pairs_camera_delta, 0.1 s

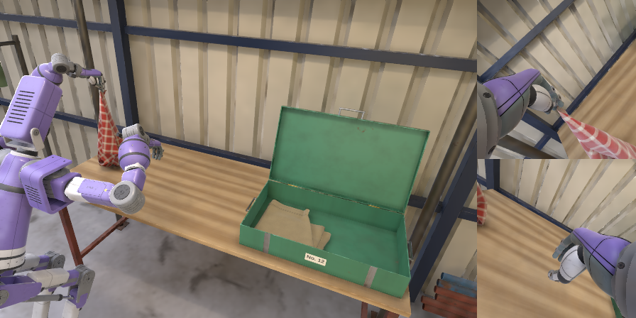R -409 -2 1407, -10 80 59, 43 -50 75, 28, tips 15 25 124, 21 69 125, 4 69 125, -13 70 122. L -702 -356 1542, 13 68 72, -68 59 -43, 0, tips 14 -57 119, 22 -47 124, 4 -49 125, -13 -47 122. Base. Camera 947, 4 -87 -48

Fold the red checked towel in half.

R: position x=+0 y=+0 z=+1 rotation rx=-0.1 ry=+0.0 rz=+0.0 thumb thumb_x=+0 thumb_y=+0 thumb_z=+0 index index_x=+0 index_y=+0 index_z=+0 middle middle_x=+0 middle_y=+0 middle_z=+0 ring ring_x=+0 ring_y=+0 ring_z=+0 | L: position x=-6 y=+6 z=-10 rotation rx=-0.1 ry=+0.0 rz=+0.1 thumb thumb_x=+7 thumb_y=-26 thumb_z=-18 index index_x=-4 index_y=+21 index_z=-12 middle middle_x=+1 middle_y=+12 middle_z=-7 ring ring_x=+0 ring_y=+0 ring_z=+0 | base forward=+13 left=-1 turn_left=+0.0
